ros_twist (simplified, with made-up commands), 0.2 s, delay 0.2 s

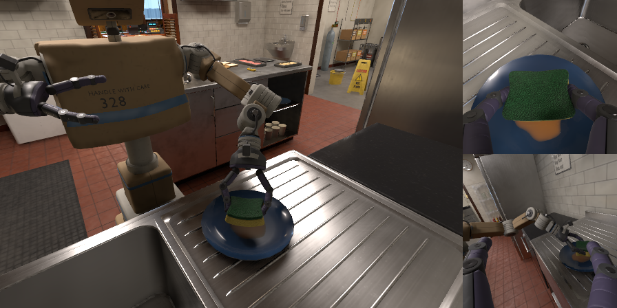R 324 -131 1214, 34 94 -7, 89 -35 -30, 126, tips 0 -74 146, 0 74 147. L 573 89 965, 55 -50 -67, -68 -73 -1, 68, tips 0 41 146, 0 -43 147. Camera 895 -186 1369, -69 50 -51, 59 81 0

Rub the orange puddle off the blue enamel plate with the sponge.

right_twist: {linear: {x: 0.000, y: 0.000, z: 0.000}, angular: {x: 0.00, y: 0.00, z: 0.00}}
right_gripper: {position: 0.126}
right_thumb: {thumb_x: 0.000, thumb_y: 0.000, thumb_z: 0.000}
right_index: {index_x: 0.000, index_y: 0.000, index_z: 0.000}
left_twist: {linear: {x: 0.000, y: 0.000, z: 0.000}, angular: {x: 0.00, y: 0.00, z: 0.00}}
left_gripper: {position: 0.053}
left_thumb: {thumb_x: 0.000, thumb_y: 0.007, thumb_z: 0.001}
left_index: {index_x: 0.000, index_y: -0.018, index_z: 0.001}
